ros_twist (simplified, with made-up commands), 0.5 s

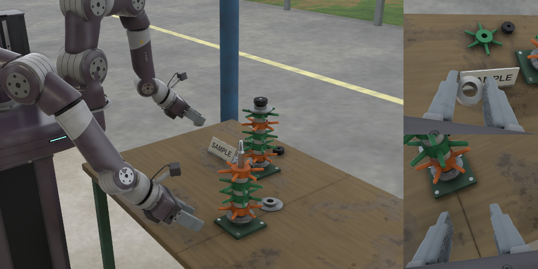R 428 278 87, 17 73 -66, 97 -22 0, 50. L 3 590 133, 19 75 -64, 97 -26 -1, 34. Base. Camera 1242 -243 731, -76 52 -40, 57 82 -2

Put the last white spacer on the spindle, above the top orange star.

right_twist: {linear: {x: 0.000, y: 0.000, z: 0.000}, angular: {x: 0.00, y: 0.00, z: 0.00}}
right_gripper: {position: 0.050}
left_twist: {linear: {x: 0.207, y: -0.074, z: 0.092}, angular: {x: 0.01, y: 0.00, z: -0.54}}
left_gripper: {position: 0.000}
cmd_vel: {linear: {x: 0.000, y: 0.000}, angular: {z: 0.000}}
